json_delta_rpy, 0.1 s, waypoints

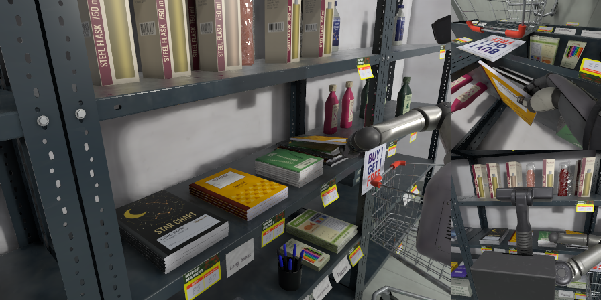R 449 -285 102, 69 -71 16, 11 -11 -99, 5, tips 14 39 103, 17 56 105, 3 56 104, -10 55 102. Base. Camera -24 776 459, 69 -65 -32, -70 -71 -5

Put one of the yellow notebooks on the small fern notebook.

{"arm": {"position": {"x": -0.6, "y": 0.7, "z": 42.1}, "rotation": {"roll": -3.6, "pitch": -3.8, "yaw": 0.4}, "grip": 0.00, "thumb": {"thumb_x": 3.3, "thumb_y": 26.1, "thumb_z": -17.2}, "index": {"index_x": 0.1, "index_y": -19.6, "index_z": -6.9}, "middle": {"middle_x": 0.6, "middle_y": -7.0, "middle_z": -2.1}, "ring": {"ring_x": 0.4, "ring_y": -3.4, "ring_z": -0.9}}, "base": {"forward": 0.0, "left": 0.1, "turn_left": 0.0}}
